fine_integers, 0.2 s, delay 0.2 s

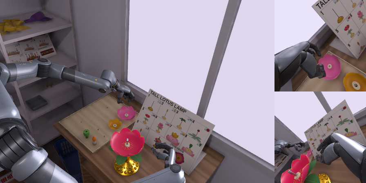R 603 -316 186, -10 96 -24, 99 10 0, 12, tips 17 32 123, 25 61 124, 6 61 124, -13 40 67. L 728 91 133, -4 -9 -100, -97 23 2, 16, tips 18 -23 108, 26 -69 109, 6 -44 75, -13 -40 67. Base. Camera 66 -761 1034, 53 60 -60, 77 -64 5
60347,-31618,18633,-13008,-14451,-10171,1214,1656,3234,12312,2480,6125,12443,560,6070,12448,-1312,4045,6671,72848,9084,13325,18944,-23955,677,1638,1776,-2346,10775,2599,-6904,10894,560,-4365,7482,-1311,-4030,6680,0,0,0

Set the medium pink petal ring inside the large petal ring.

60342,-31643,18630,-12997,-14448,-10172,1210,1652,3214,12315,2433,6077,12481,560,6091,12456,-1306,4042,6601,74271,10832,9615,18967,-24075,637,1651,1771,-2368,10774,2607,-6897,10899,560,-4375,7450,-1323,-4059,6623,-12,0,-3
